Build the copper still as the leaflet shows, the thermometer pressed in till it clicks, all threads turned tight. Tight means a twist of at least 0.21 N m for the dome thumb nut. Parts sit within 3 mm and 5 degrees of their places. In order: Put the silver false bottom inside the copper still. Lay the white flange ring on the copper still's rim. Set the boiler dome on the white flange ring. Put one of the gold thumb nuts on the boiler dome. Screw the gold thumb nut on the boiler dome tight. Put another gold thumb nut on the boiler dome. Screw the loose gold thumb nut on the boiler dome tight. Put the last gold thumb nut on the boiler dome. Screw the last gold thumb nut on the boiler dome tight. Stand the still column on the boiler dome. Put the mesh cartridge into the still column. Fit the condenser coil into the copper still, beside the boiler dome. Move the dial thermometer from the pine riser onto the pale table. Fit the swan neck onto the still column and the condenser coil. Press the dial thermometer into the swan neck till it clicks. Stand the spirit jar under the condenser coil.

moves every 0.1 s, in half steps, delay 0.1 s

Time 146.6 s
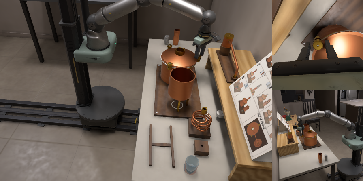C542 R595678529499600500431499428039e515607567

R500500500500396500500
R500500500500396500500
R499500498502398499500
R500502500503398501500
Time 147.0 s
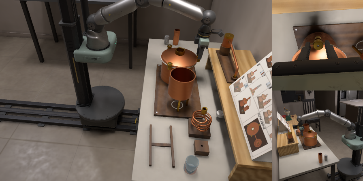C542 R595677529499600500503500400039e513607564

R500500500500396500500
R501500502500396500500
R500500500502396499500
R500500500503396501500
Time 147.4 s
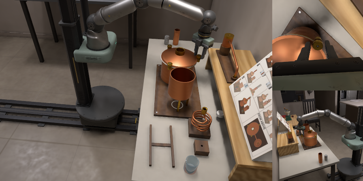C542 R595677529499600500573501431039e512607560

R499500498500396500500
R500500500500396500500
R500500500502400499500
R501500502502416499500
